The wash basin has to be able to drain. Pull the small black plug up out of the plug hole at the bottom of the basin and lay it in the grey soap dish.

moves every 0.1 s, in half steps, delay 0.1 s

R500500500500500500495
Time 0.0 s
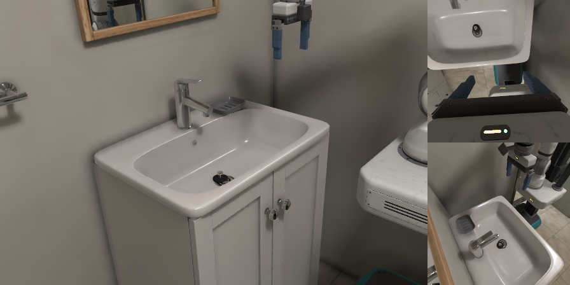C527 R546569513499600500569500572110e628486476

R490516499
R474540498502504502484
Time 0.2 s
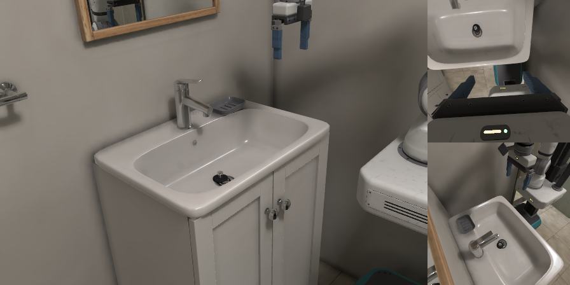C527 R546570513499600500569500572105e627486476

R456566499506508504500
R444584498508510505483
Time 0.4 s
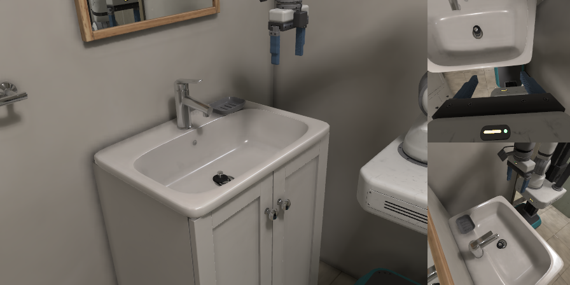C527 R540578513498600503572500570090e623487478

R438594499510512507500
R436598499511516509480
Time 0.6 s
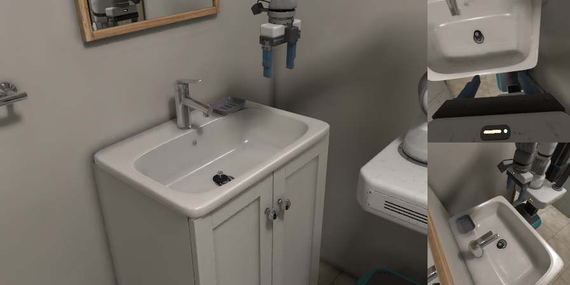C527 R533589513496600506575499566075e615488480

R438598499513518511500
R438596501515518511481
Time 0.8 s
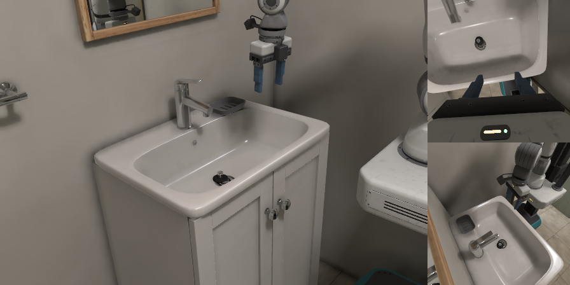C527 R529596513494599510578499562065e607490482

R436596503515518511500
R438598503513518511485
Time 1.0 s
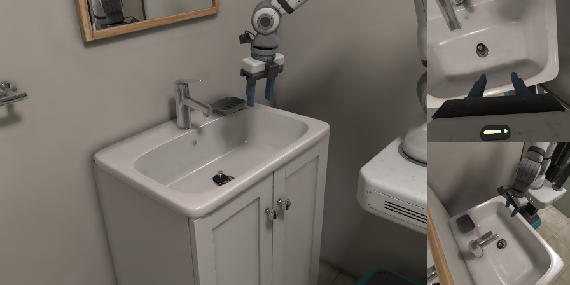C527 R520609513490598517583498555047e598492484

R440598501513518511500
R440598503513516509500
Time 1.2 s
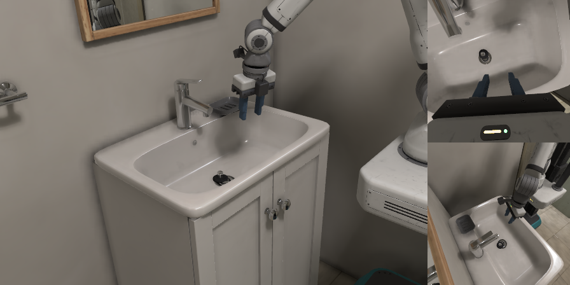C527 R516617513489597521586499551042e588497485

R440598503511514509500
R442600504508512507500
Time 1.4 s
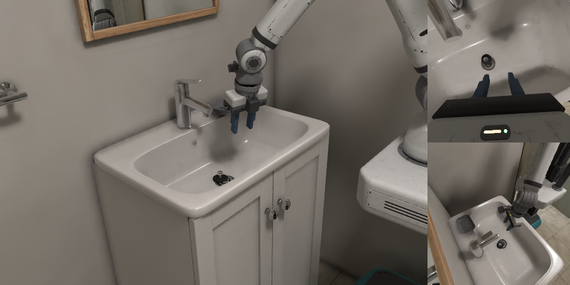C527 R508630514487596526589499546042e578502486

R448594504
R454586505502502502500
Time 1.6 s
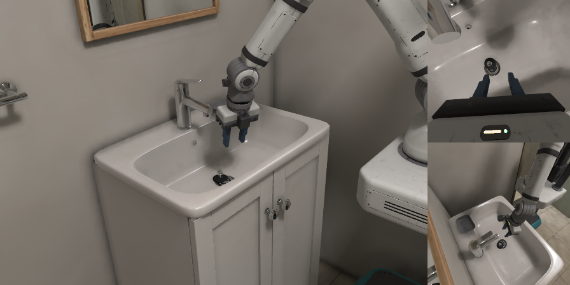C527 R504637514487595527590499544042e568509487

R463570505
R474556504
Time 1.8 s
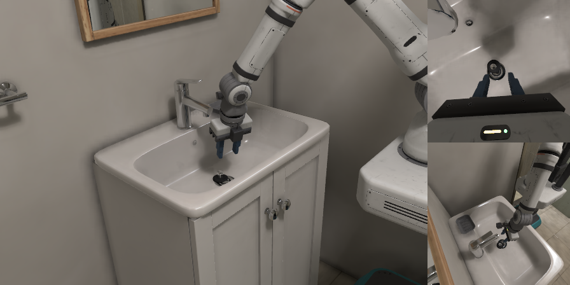C527 R499645514487595527590500544042e562515488

R484536503
hold
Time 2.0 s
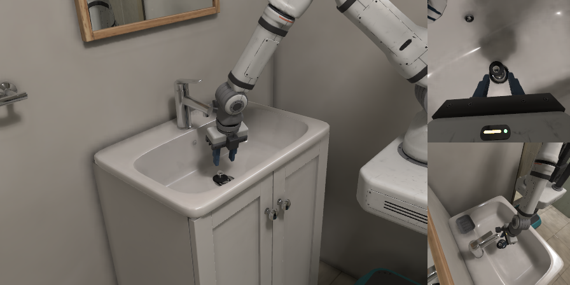C527 R497650515487595528590500544042e558519489

hold
hold
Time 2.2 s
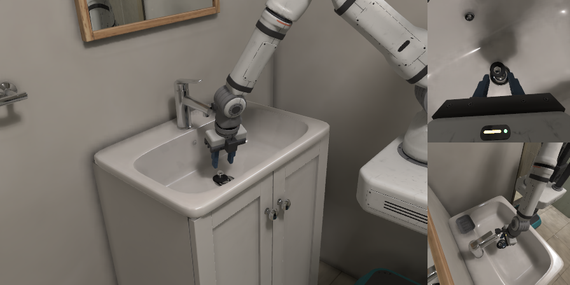C527 R497650515487595528590500544042e558519489

R500500500
R498504502
R496520506
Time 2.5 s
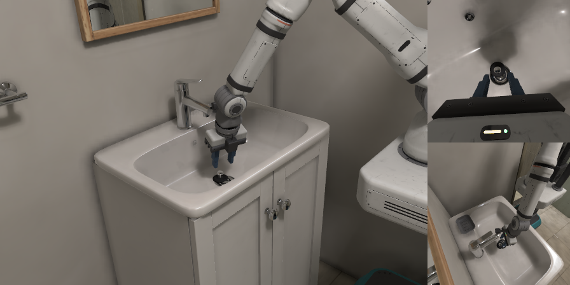C527 R497650515487595528590500544042e558519489

R493538510
R491548511
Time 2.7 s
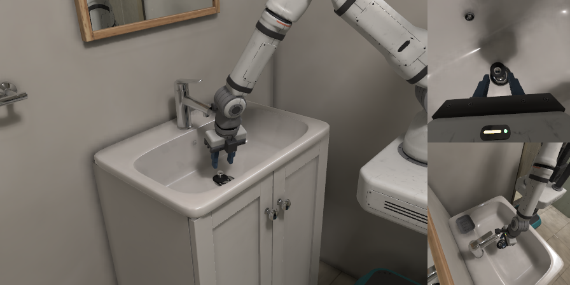C527 R497652515487595527590500544042e556522490

R491544511
R495536510
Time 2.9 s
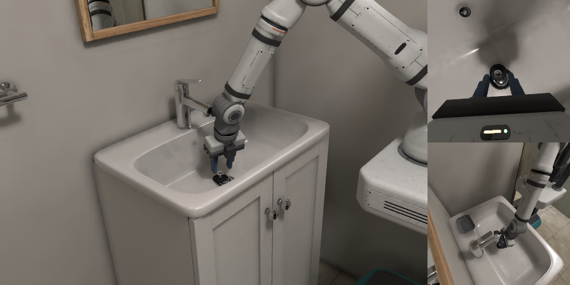C527 R496657517487595527590500544042e553525491

R497526508
hold
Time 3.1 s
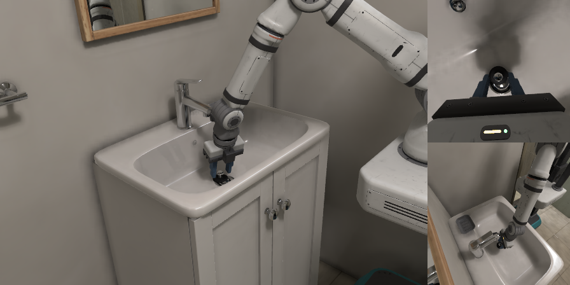C527 R495662518487595527590500544042e551528492

hold
R500500500
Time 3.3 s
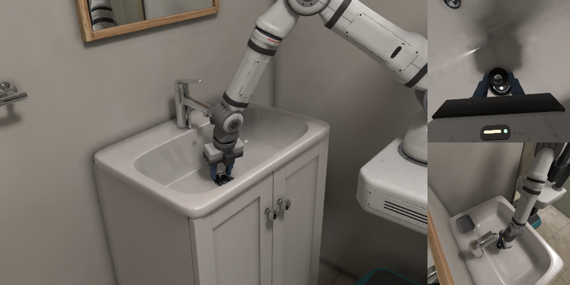C527 R495662518487595527590500544042e551528492

hold
R500500500500500500460
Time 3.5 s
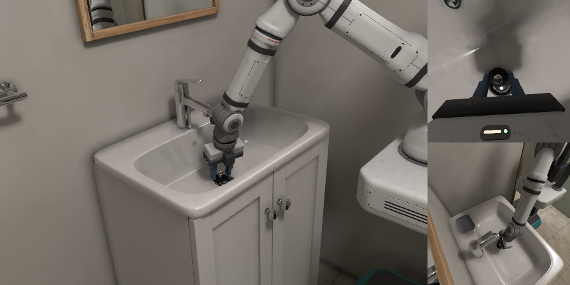C527 R495662518487595527590500544042e551528492

hold
hold
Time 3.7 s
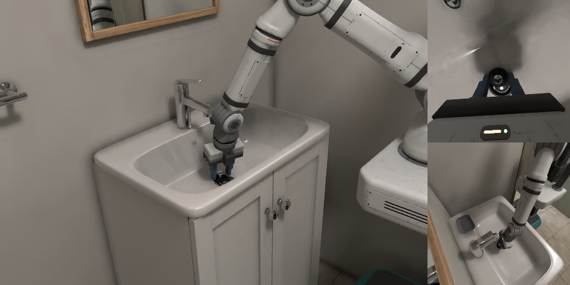C527 R495662518487595527590500544039e551528492

hold
hold
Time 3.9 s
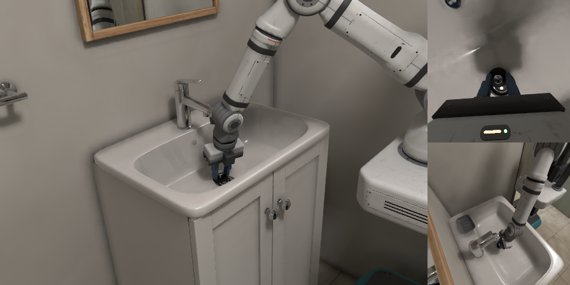C527 R495662518487595527590500544021e551528492

hold
hold
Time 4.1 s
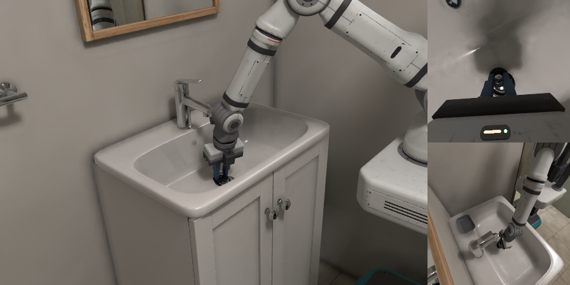C527 R495662518487595527590500544020e551528492

hold
R500498500
R500490500
R500480500
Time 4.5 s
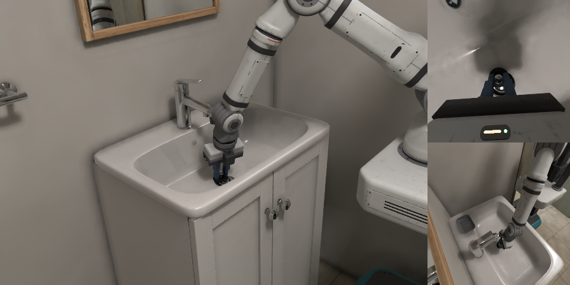C527 R495661518487595527590500544020e551528492

R504472500
R510466501
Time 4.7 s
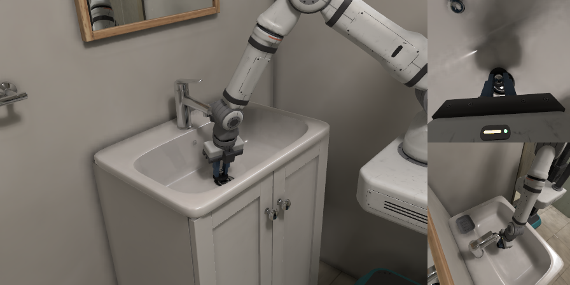C527 R496658518487595527590500544020e553526492

R526450506500496500500
R539432513500492500500
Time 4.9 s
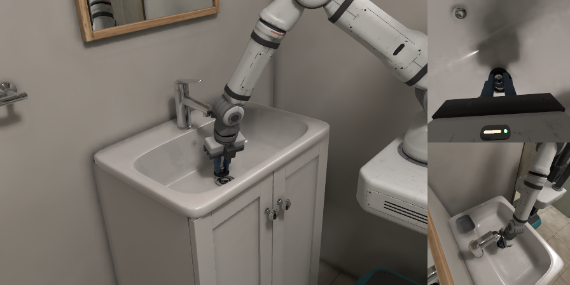C527 R499652519486595527589500546020e556522491

R550416524500488500500
R550408534500486500500
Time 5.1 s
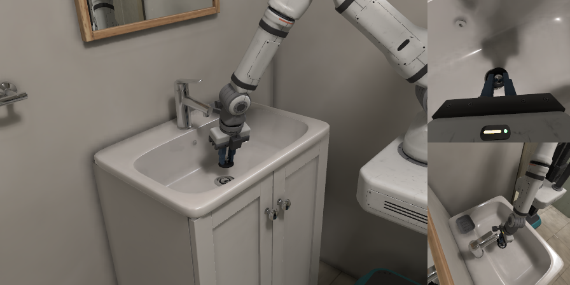C527 R503646521485595527587500549020e563514492

R545406545500482500500
R538408557500480498500
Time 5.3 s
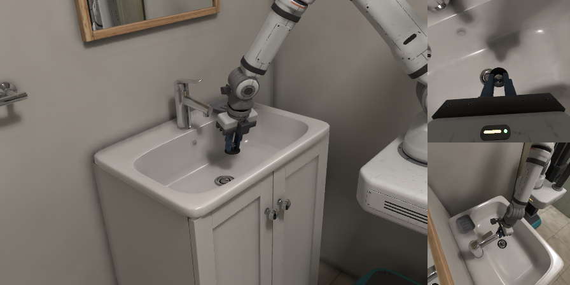C527 R507636525483595526584500554020e572507493

R529414568500480498500
R520420580500480500500
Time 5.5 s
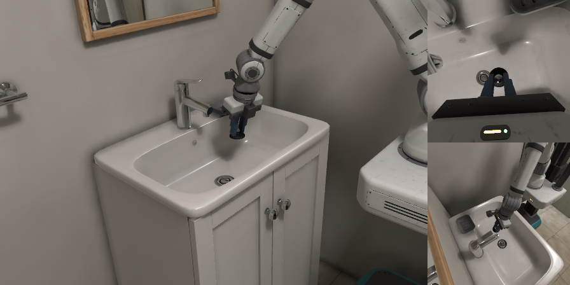C527 R511627532482595525580500560020e580503495

R509430591500480500500
R497440598500482500500
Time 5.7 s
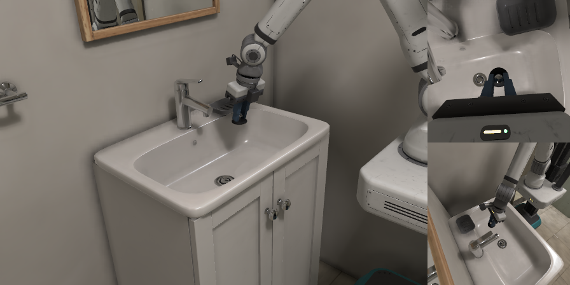C527 R512618544479595523575500567020e585501498

R486454603500484500500
R478464605502488500500
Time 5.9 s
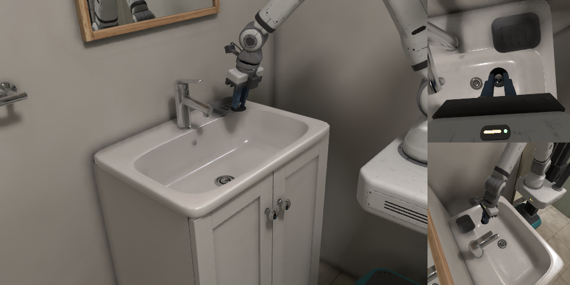C527 R511614552478595522572501570020e586501502

R474476602502492500500
R471484594
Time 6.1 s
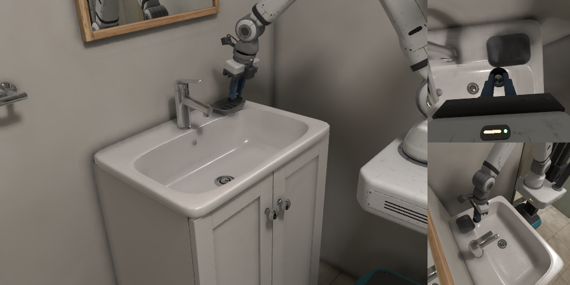C527 R508611563478595521569500572020e584504507

R472492578
R478498558
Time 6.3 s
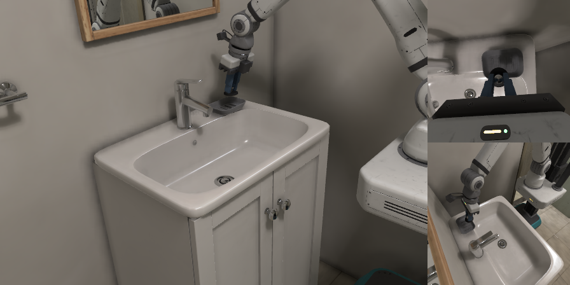C527 R505610572478595521569500572020e582507511

R488500529
R497498510
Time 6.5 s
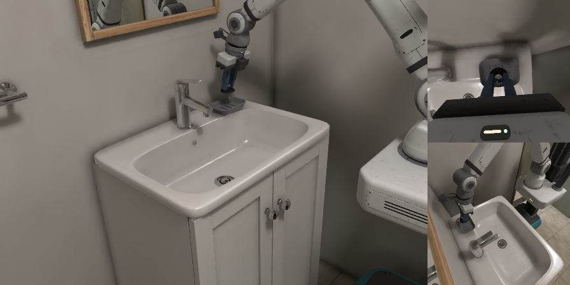C527 R503610575478595521569500572020e580509514

hold
hold
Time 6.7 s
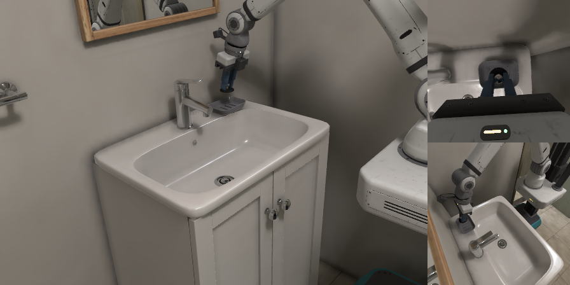C527 R503610575478595522569500572020e581509514

R500518498
R500538498
